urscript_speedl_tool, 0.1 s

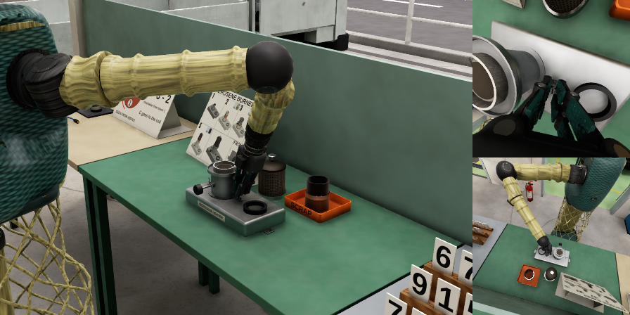R 13 811 1751, -24 95 19, 61 30 -74, 12. Base. Camera 909, 0 37 93, 100 0 0

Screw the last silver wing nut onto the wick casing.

speedl(in_tool([-0.001, -0.001, 0.038, 0.03, 0.01, -1.05]), a=5)
rq_move(228)
set_base([0.000, 0.000, 0.00])
